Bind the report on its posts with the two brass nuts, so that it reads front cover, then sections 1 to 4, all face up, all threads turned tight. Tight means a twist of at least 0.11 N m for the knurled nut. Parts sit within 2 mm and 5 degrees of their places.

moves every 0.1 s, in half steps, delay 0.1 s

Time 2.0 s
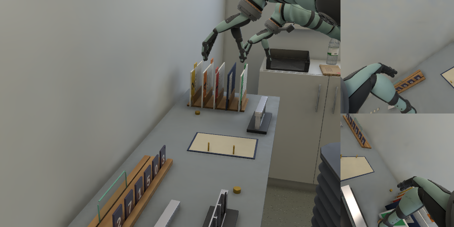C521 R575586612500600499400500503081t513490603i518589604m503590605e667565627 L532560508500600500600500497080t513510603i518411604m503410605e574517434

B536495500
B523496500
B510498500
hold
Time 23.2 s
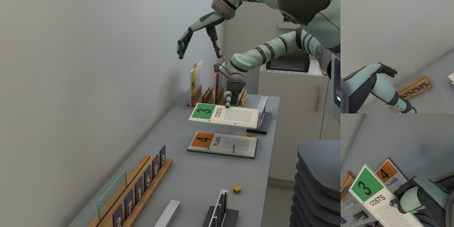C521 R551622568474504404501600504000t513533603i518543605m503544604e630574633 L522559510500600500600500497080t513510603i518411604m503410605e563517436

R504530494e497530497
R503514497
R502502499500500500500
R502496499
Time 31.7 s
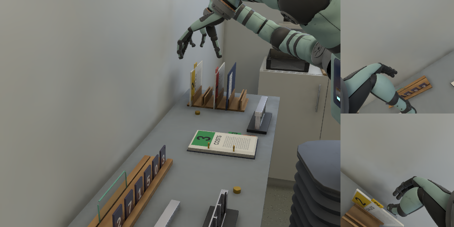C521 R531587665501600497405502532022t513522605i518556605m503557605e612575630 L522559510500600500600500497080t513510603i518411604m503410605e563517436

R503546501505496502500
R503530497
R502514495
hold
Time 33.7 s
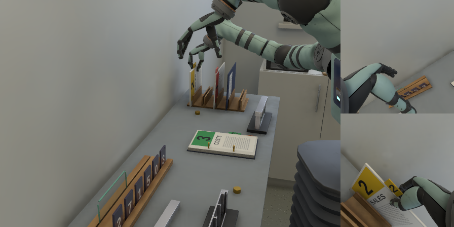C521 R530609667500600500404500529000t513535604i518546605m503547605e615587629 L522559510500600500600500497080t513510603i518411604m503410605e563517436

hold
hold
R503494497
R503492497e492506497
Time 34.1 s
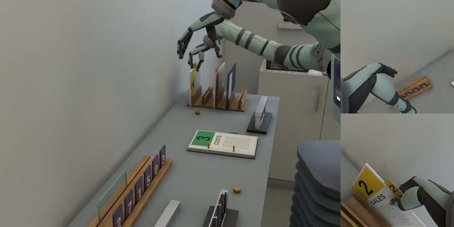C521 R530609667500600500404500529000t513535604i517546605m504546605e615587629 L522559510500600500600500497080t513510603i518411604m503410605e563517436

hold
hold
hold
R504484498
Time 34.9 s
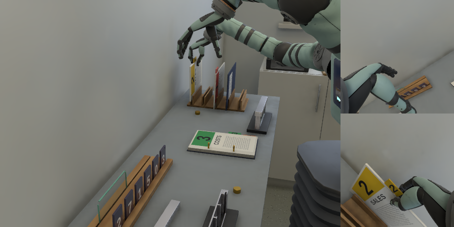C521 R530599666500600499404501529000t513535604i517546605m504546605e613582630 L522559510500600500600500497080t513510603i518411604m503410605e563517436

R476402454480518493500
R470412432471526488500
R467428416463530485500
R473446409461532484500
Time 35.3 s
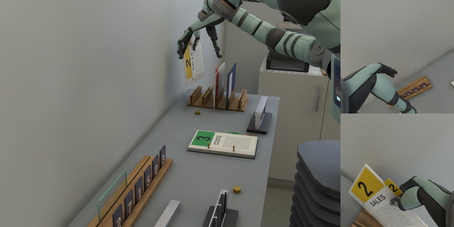C521 R523582652507597478412517544000t513535604i517546605m504546605e602568628 L522559510500600500600500497080t513510603i518411604m503410605e563517436

R482464406461534484500
R493482401460534482500
R502496400459534480500
R510510398459534480500
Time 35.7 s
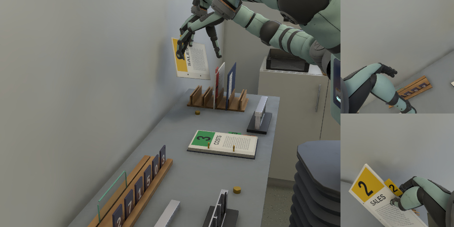C521 R521577630511585448430544556000t513535604i517546605m504546605e598563626 L522559510500600500600500497080t513510603i518411604m503410605e563517436

R518522397457532481500
R527534398457532479500e531514511
R534542399458532478500e533516512
R544550402460532478500
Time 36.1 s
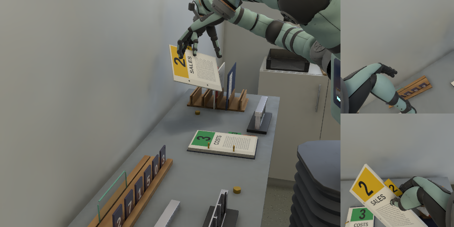C521 R525584607506563423453570554000t513535604i517546605m504546605e605564629 L522559510500600500600500497080t513510603i518411604m503410605e563517436

R551556403460532478500
R556560405460532478500
R560564410461530479500e552512511
R562568416463530479500e551526509
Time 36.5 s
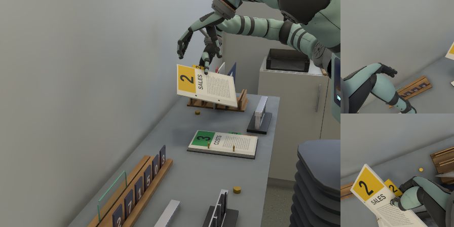C521 R536597585494539408478589539000t513535604i517546605m504546605e618565632 L522559510500600500600500497080t513510603i518411604m503410605e563517436

R565574421465530478500
R563580428466528482500
R561584438469526483500
R543574458479518487500
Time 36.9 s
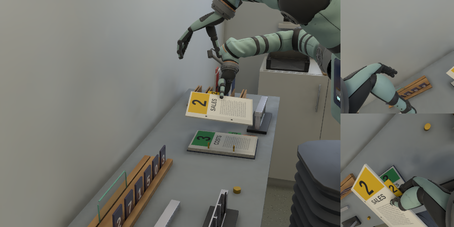C521 R549615570477517404499598518000t513535604i517546605m504546605e629574633 L522559510500600500600500497080t513510603i518411604m503410605e563517436

R522560476488510492500
R508544488
R505530496498502501500t507537475e504534494
R504514498
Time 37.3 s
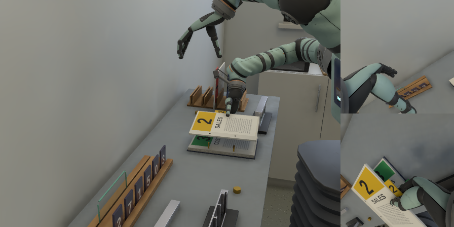C521 R551626567473512404503599512000t513535604i517546605m504546605e631582632 L522559510500600500600500497080t513510603i518411604m503410605e563517436

R504502498500500500500
hold
hold
hold
hold
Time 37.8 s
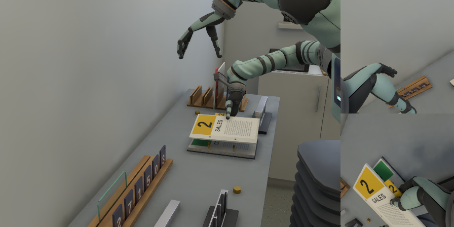C521 R551627567473512404504599512000t514535604i517546605m504546605e631583631 L522559510500600500600500497080t513510603i518411604m503410605e563517436

R500496500
hold
R502498499
hold
hold
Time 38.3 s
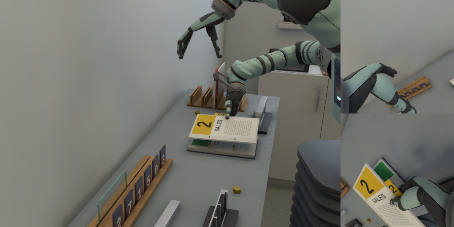C521 R551627567473512404504599512000t514535604i517546605m504546605e631583631 L522559510500600500600500497080t513510603i518411604m503410605e563517436

hold
R501506497500500504500
R500516496500500506500
R503514497
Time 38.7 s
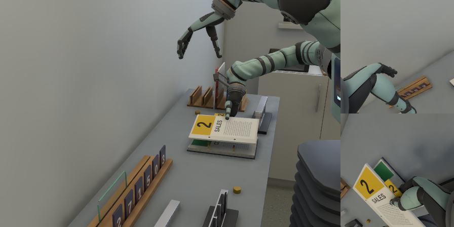C521 R551628567473512404502599512000t514535604i517546605m504546604e632586631 L522559510500600500600500497080t513510603i518411604m503410605e563517436

R503506497
R501504497
R501502497
R504502498
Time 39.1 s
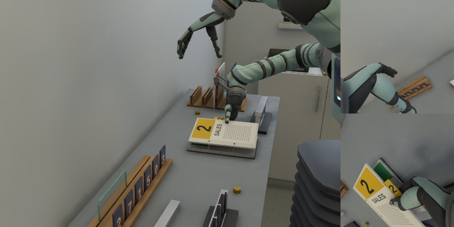C521 R551631567473512405501599512000t514535604i517546605m504546604e632587631 L522559510500600500600500497080t513510603i518411604m503410605e563517436

R504504498
hold
hold
hold
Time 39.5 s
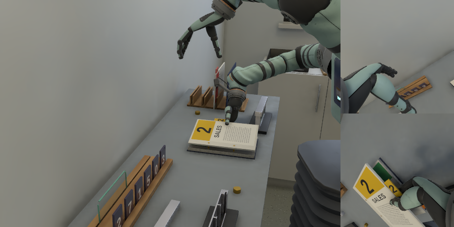C521 R551632567473512405501599512000t514535604i517546605m504546604e632587631 L522559510500600500600500497080t513510603i518411604m503410605e563517436

R502498499503502501500
R499500498506502500500
R501500497506500500500
R501498497504500500500
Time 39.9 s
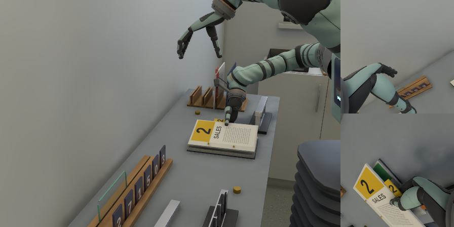C521 R551633567472515405501599516000t514535604i517546605m504546604e631586631 L522559510500600500600500497080t513510603i518411604m503410605e563517436

hold
R502496499502500499500
hold
hold
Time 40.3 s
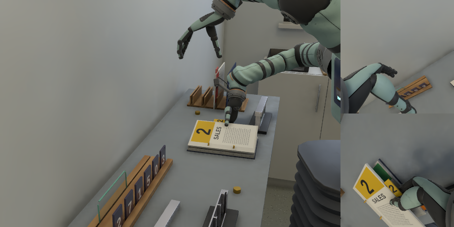C521 R551633567472517405502599517000t514535604i517546605m504546604e630586631 L522559510500600500600500497080t513510603i518411604m503410605e563517436

R503502497510500498500t502521490i499486493m500493496
R503504497521500493500t499500500i500499500m500499500
R501500497525500492500t500499500i501501500m500501500
R501498497526500494500t501499500i501502500m500502500
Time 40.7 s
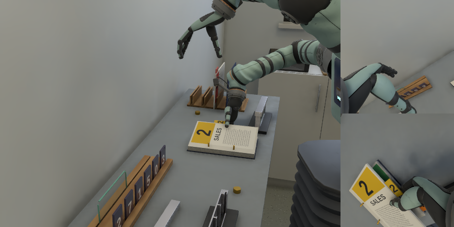C521 R551634567473530408506595529002t513533605i517547605m504547605e626581632 L522559510500600500600500497080t513510603i518411604m503410605e563517436

R502496499524500494500t501499500i500502500m500502500
R502494504519500494500t501498500i500502500m500503500
R505492511512500497500t500491500i500508500m500509500
R506492519t499490500i501510500m500511500
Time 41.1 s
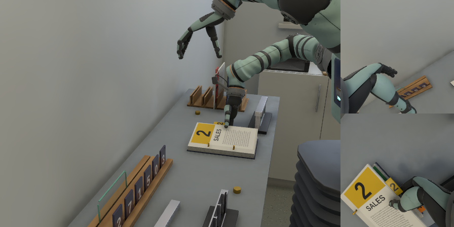C521 R551634568474544414509590543010t514530605i517552606m503552605e623576632 L522559510500600500600500497080t513510603i518411604m503410605e563517436

R508492529i501510499m500507500
R508492540500498500500i501507499e519480503
R507484549503494501500i500502499e516470502
R504470557508486503500m500498500e513458501 Le497504503
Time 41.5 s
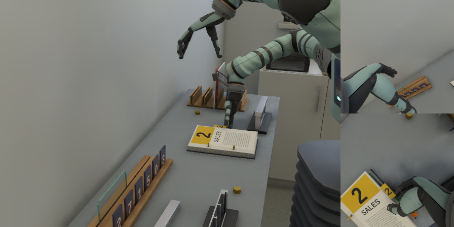C521 R552633577476544414508590544026t513522605i518562605m503559605e626569633 L522559510500600500600500497080t513510603i518411604m503410605e563517436

R495446567514476507500i500496501e507446497
R490428574519466509500i500495501e502440495
R488418574524462512500e501446493
R489412572527462513500e502468495
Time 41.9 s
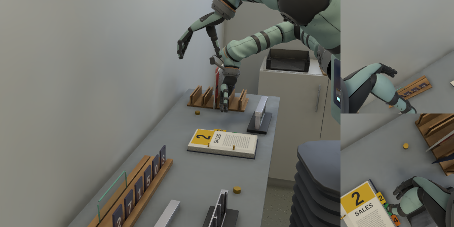C521 R550619594493555417490582556023t513522605i518558605m503557605e628557632 L522559510500600500600500497080t513510603i518411604m503410605e563517436

R491412571528464514500
R491414573528464516500
R493416577530464516500
R495418576533464517500
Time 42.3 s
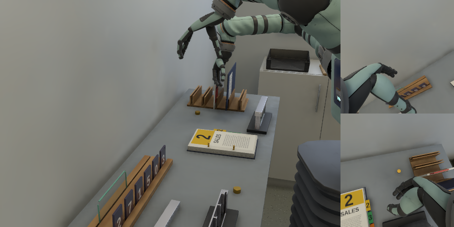C521 R548601611507572431464566566022t513522605i518557605m503557605e629556631 L522559510500600500600500497080t513510603i518411604m503410605e563517436

R497424575534464518500
R499430576532464519500
R502436577532464519500
R506444576532464519500
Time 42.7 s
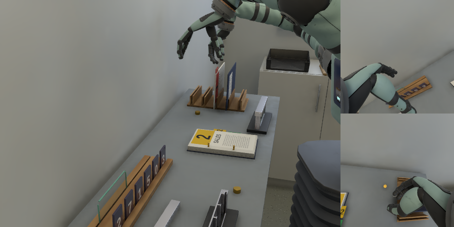C521 R548586629511588453437543565022t513522605i518557605m503557605e630558632 L522559510500600500600500497080t513510603i518411604m503410605e563517436

R509456574532464519500
R513466573532464519500
R518480568532464519500
R520498563531464517500
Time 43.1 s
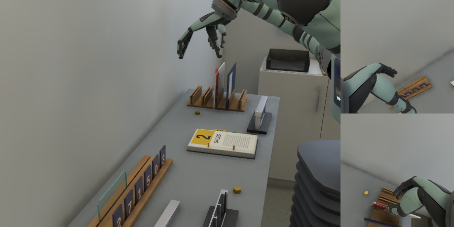C521 R550579647507597478416518551022t513522605i518557605m503557605e631567633 L522559510500600500600500497080t513510603i518411604m503410605e563517436

R524526557530462516500
R524552548527464513500e504600490
R519562529518476508500e498590486
R509558511510488504500e503564486
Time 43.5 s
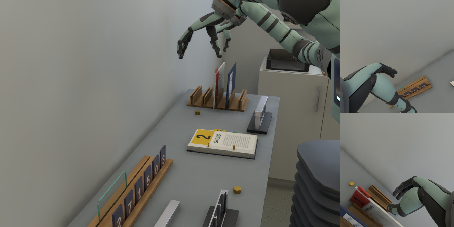C521 R554589658500600497405501531022t513522605i518557605m503557605e632587631 L522559510500600500600500497080t513510603i518411604m503410605e563517436

R503544501e504544488
R503528497
R502514495502500499500
hold
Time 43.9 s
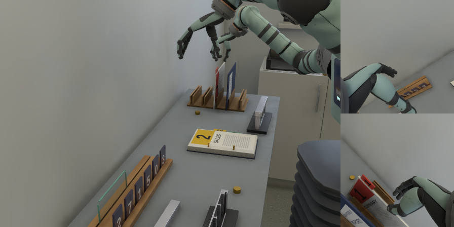C521 R555597659500600500404500529022t513522605i518557605m503557605e633593629 L522559510500600500600500497080t513510603i518411604m503410605e563517436

hold
hold
R502526499t500505500i500495500m500495500
R501554502
R503550501t500505500i500494500m500495500
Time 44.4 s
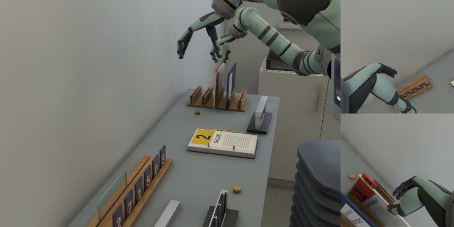C521 R555602659500600500404500529018t513524605i518555606m503555605e633598627 L522559510500600500600500497080t513510603i518411604m503410605e563517436

R502534499t500505500i500494500m500495500
R501516497t500505500i500494500m500495500
R503504497t500505500i500494500m500495500
R503498497t500505500i500494500m500495500
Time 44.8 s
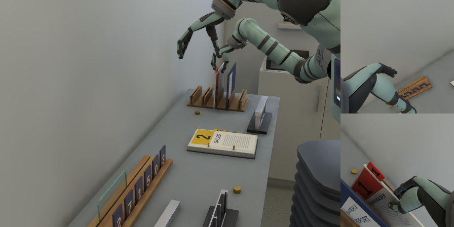C521 R554609659500600500404500529005t513530605i518548606m504548605e634601626 L522559510500600500600500497080t513510603i518411604m503410605e563517436

Rt500505500i500495500m500495500
Rt501508497i499493497m500498498
Rt503524489i498484492m500493496
Rt505537477i497475485m501489493
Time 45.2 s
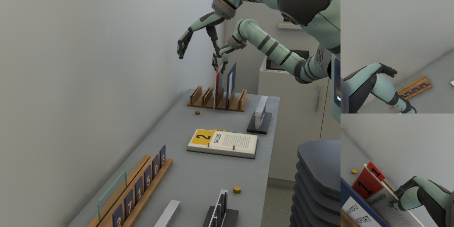C521 R554609659500600500404500529001t513531605i518545606m503545605e634601626 L522559510500600500600500497080t513510603i518411604m503410605e563517436

Rt506539473i497472482m501487492
Rm500486492
Rt506538474m499486492
Ri497471482
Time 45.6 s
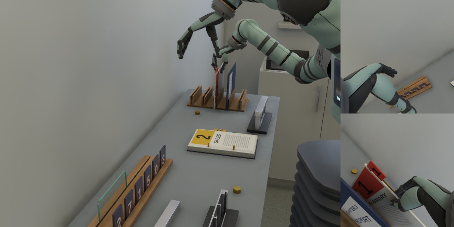C521 R554609659500600500404500529000t513534604i518544606m505545605e634601626 L522559510500600500600500497080t513510603i518411604m503410605e563517436

hold
hold
R503494497
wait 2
R503484497
R503470497
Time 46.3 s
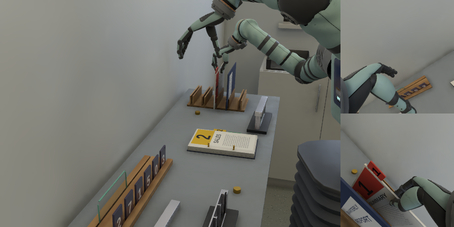C521 R554608659500600500404500529000t513534604i518544606m505545605e634600626 L522559510500600500600500497080t513510603i518411604m503410605e563517436

R503450497
R500434496497500499500e485458517
R483414481491506495500
R465404463484514492500
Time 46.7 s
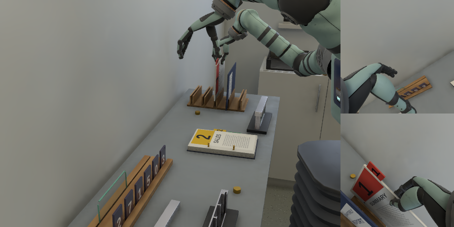C521 R553595658502600497405502531000t513534604i518544606m505545605e631590630 L522559510500600500600500497080t513510603i518411604m503410605e563517436

R449416441474520489500
R441436425466526486500
R440454414463530483500e457394496
R447468409463532483500e454408489
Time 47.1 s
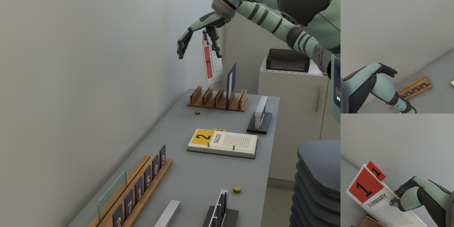C521 R540581641510596473414522545000t513534604i518544606m505545605e622564632 L522559510500600500600500497080t513510603i518411604m503410605e563517436

R460480408461534484500e462440488
R470492406461536484500
R480504404463534483500
R489514405462534481500
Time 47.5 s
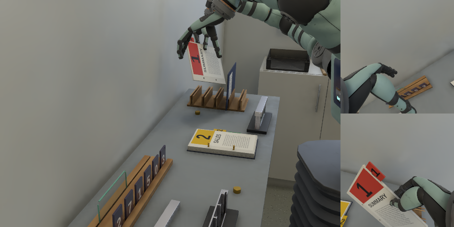C521 R532579620512582444432548556000t513534604i518544606m505545605e615555630 L522559510500600500600500497080t513510603i518411604m503410605e563517436

R499524405462534481500
R508534406462534481500
R519542405461534479500
R527548409461534479500
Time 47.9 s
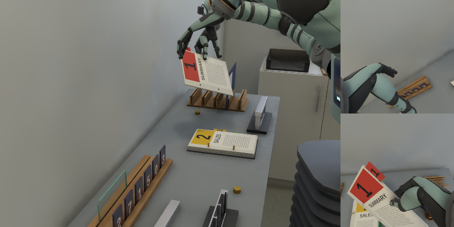C521 R533586599505561421456572554000t513534604i518544606m505545605e616555630 L522559510500600500600500497080t513510603i518411604m503410605e563517436

R535556412463534479500e523502503
R541562416463534479500
R547570420461534479500
R552578422460532478500
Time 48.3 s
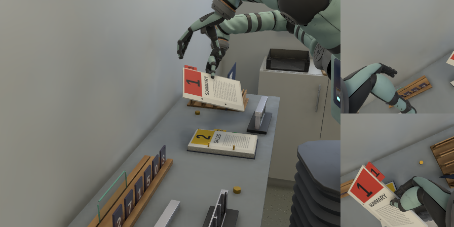C521 R541600580489537408483591539000t513534604i518544606m505545605e622552630 L522559510500600500600500497080t513510603i518411604m503410605e563517436

R555586429463530479500
R553588441466526482500
R540578460475518487500
R525562477484512494500
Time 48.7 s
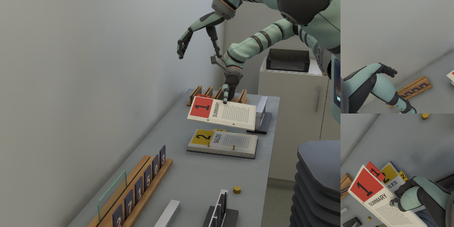C521 R550618568475517405502599517000t513534604i518544606m505545605e625559632 L522559510500600500600500497080t513510603i518411604m503410605e563517436

R512544488
R506530493
R503514497500500500500
hold
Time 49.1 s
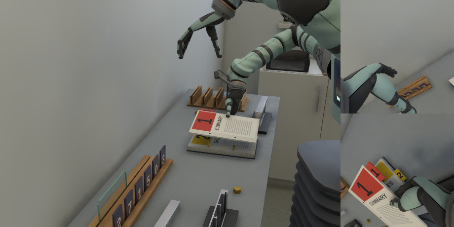C521 R551626567473514405503599514000t513534604i518544606m505545605e625567632 L522559510500600500600500497080t513510603i518411604m503410605e563517436

Rt508538474
hold
hold
hold
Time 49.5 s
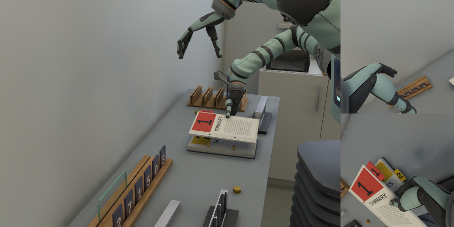C521 R551626567473514405503599514000t513534604i518544606m505545605e625566632 L522559510500600500600500497080t513510603i518411604m503410605e563517436

hold
R502498499
hold
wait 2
R501496497502500495500
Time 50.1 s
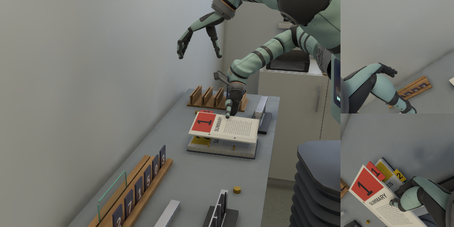C521 R551626567473514405503599514000t513534604i518544606m505545605e625567632 L522559510500600500600500497080t513510603i518411604m503410605e563517436

R501500497505500491500
R501506497504500494500
R501508497
R504504498
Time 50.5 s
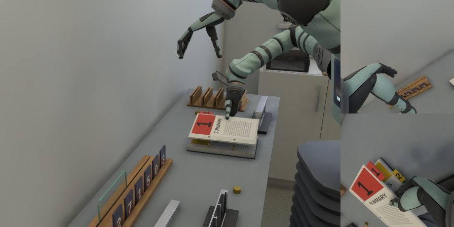C521 R551628567474518405508598517000t513534604i518544606m505545605e624568632 L522559510500600500600500497080t513510603i518411604m503410605e563517436

hold
hold
R501496497
hold
